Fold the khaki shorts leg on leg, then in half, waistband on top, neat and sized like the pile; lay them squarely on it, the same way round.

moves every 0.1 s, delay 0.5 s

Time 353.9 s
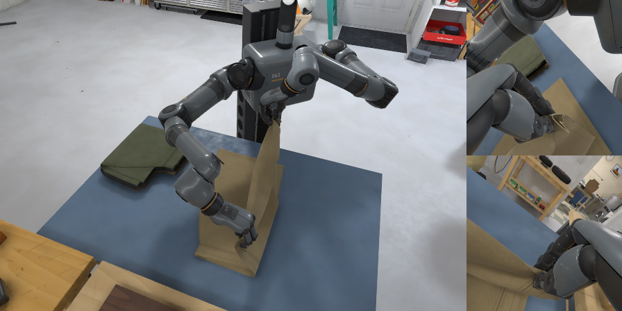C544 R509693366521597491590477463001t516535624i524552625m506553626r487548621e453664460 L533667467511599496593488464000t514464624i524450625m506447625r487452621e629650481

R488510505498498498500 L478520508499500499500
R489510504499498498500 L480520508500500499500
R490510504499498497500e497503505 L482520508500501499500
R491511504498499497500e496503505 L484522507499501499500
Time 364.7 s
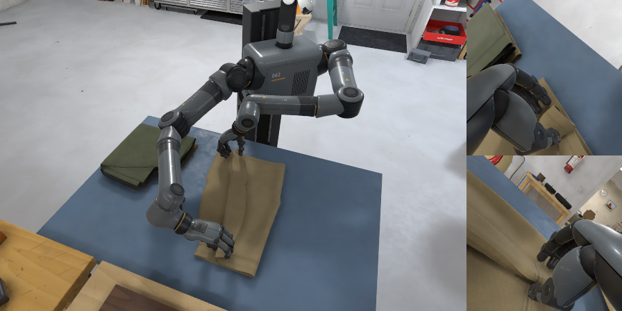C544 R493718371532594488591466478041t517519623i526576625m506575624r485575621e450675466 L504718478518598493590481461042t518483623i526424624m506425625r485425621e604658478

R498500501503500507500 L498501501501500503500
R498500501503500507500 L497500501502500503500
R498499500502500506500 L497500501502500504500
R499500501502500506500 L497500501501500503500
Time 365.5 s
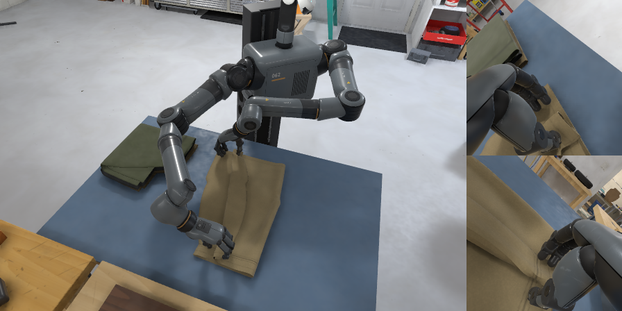C544 R491719372514599494596485476041t516518623i526575625m506576624r485575621e450671464 L501718479509600497592491461040t517482624i526425624m506425624r485425621e606662478

hold
R498499501 L499500500
R495500502501500501500 L496500502500500501500
R493500503 L494500503501500502500
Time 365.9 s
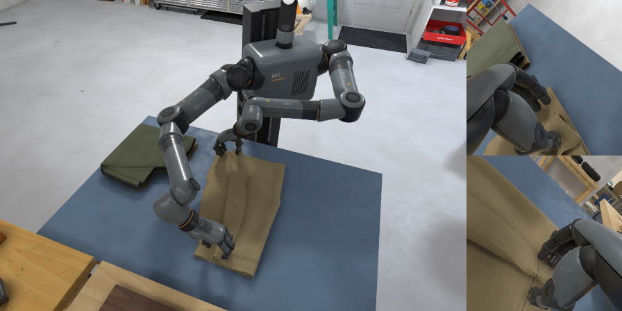C544 R490719372510599496596489476041t516518623i526575625m506576624r485575621e451670464 L500719479506600498592493461040t517482624i526425624m506425624r485425621e607663478

R492500503500500501500 L493500503e495496499
R492500504500500501500 L493500503500500501500e494491498
R492500504501501501500 L493500503500500502500e496493499
R492500503501501501500 L494500503501500502500e495493499
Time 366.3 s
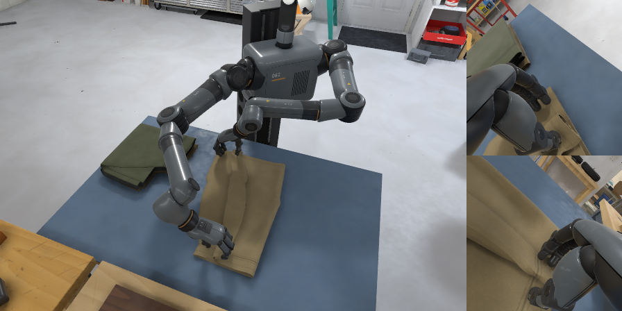C544 R490718372510599496596489476041t516518623i526575625m506576624r485575621e450670464 L500719479506600498592493461040t517482624i526425624m506425624r485425621e606663478

R492499503 L494500503501500502500e496493499
R492500503500500501500 L494500503501500502500e495494499
R492500503500500502500 L493499503e494492499
R492500504501501502500e497494502 L493500503500500502500e495494499
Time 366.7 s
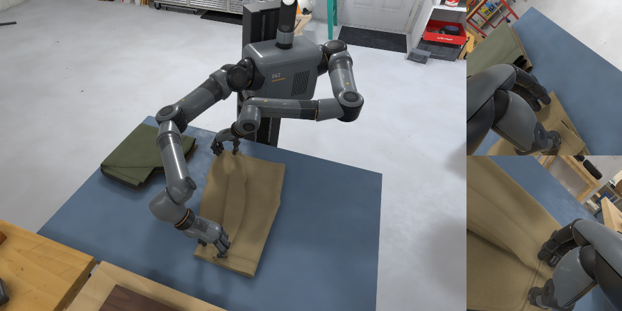C544 R486719374508600497596491475041t516518623i526575625m506576624r485575621e449669466 L496719481504600498592496461040t517482624i526425624m506425624r485425621e604661478

R492500504e497493503 L493500502500500502500e495495499
R492500503 L494500502501500502500e496494500
R492501503501500501500 L494500503501500502500e496494500
R492500503 L493500503501500502500e495493500
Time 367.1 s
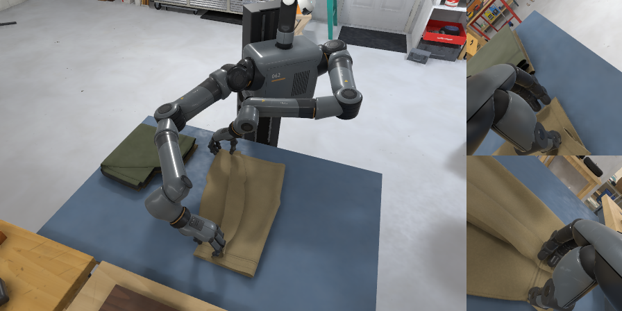C544 R483719375507600497596493475041t516518623i526575625m506576624r485575621e447668467 L494719482501600500592499461040t517482624i526425624m506425624r485425621e602658478

R492500503500501501500 L493500503e495493500
R492499504500501501500 L493500503500500502500e495494500
R492499504 L494499503e495493500
R494500503501500501500 L496500502501500502500e496494500
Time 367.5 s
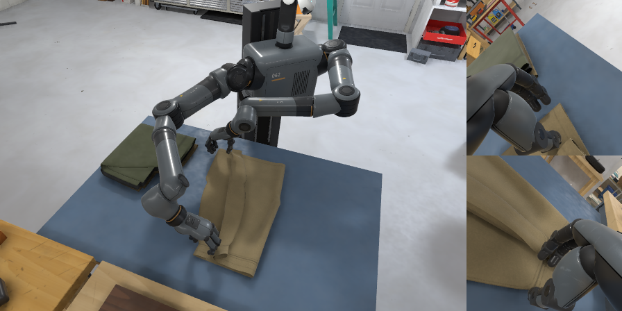C544 R479719377505600498596494474041t516518623i526575625m506576624r485575621e446666468 L491719483499600501592501461040t517482624i526425624m506425624r485425621e600655478

R497501501 L498500501
hold
L500500501
hold
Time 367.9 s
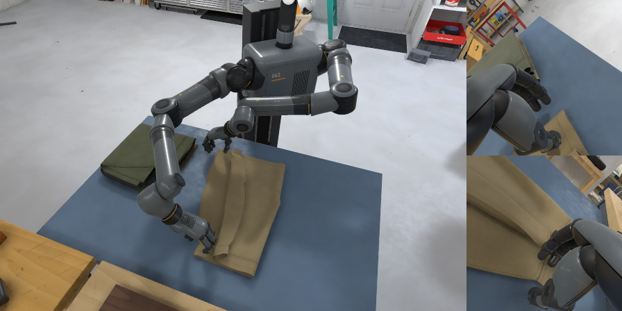C544 R475719378504600498596496473041t516518623i526575625m506576624r485575621e445665470 L487719484496600501592504461040t517482624i526425624m506425624r485425621e598652478

hold
R500493500t500497500i500503500m500503500r500503500 L503487496500498500500t500503500i500497500m500497500r500497500e503486499
R500487500t500491500i501509500m500509500r499509500 L506475491500495499500t500509500i501491500m500492500r499491500e507478499
R500483501t501486500i501514500m500514500r499514500 L508475488500492499500t500514500i501486500m500487500r499486500e510481499
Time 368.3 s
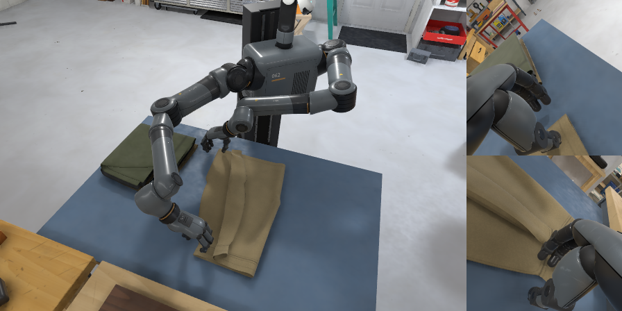C544 R474719378503600499596497473041t516518623i526575625m506576624r485575621e445665470 L487719484495600502592506461040t517482624i526425624m506425624r485425621e597652478

R501484501t501483500i502517500m500517500r498517500 L509482488500492500500t500517500i502483500m500484500r498483500e512484500
R500485500t500483500i502516500m500517500r498517500 L510488487500491500500t500518500i502483500m500482500r498483500e512488500
R500485500t500483499i502516499m500517500r499516500 L510490485500490500500t500518498i501485499m500482500r498483500e513487501
R501486503t500488499i501511499m500512500r499509500 L511492484500490500500i501490499m500487500e512487501
